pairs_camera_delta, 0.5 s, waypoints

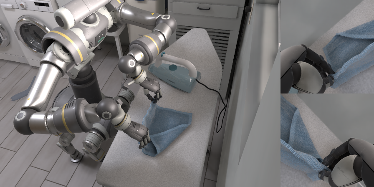R 3 178 992, 9 70 71, 97 11 -23, 1, tips 14 36 103, 18 50 106, 3 49 105, -10 44 102, -23 45 91. L 54 29 1133, 9 70 71, -97 -11 23, 0, tips 13 -38 101, 18 -48 105, 3 -48 104, -10 -44 102, -23 -45 91. Camera 1784, -9 -70 -71

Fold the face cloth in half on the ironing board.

R: position x=+43 y=-59 z=-77 rotation rx=+0.0 ry=+0.0 rz=-0.1 grip=-1 thumb thumb_x=+2 thumb_y=+18 thumb_z=-9 index index_x=-1 index_y=-14 index_z=-5 middle middle_x=+0 middle_y=-6 middle_z=-3 ring ring_x=+0 ring_y=-1 ring_z=+0 little little_x=+0 little_y=-1 little_z=+0 | L: position x=+43 y=-59 z=-78 rotation rx=+0.0 ry=-0.1 rz=+0.0 thumb thumb_x=+3 thumb_y=-14 thumb_z=-7 index index_x=-1 index_y=+11 index_z=-4 middle middle_x=+1 middle_y=+5 middle_z=-2 ring ring_x=+0 ring_y=+0 ring_z=+0 little little_x=+0 little_y=+0 little_z=+0
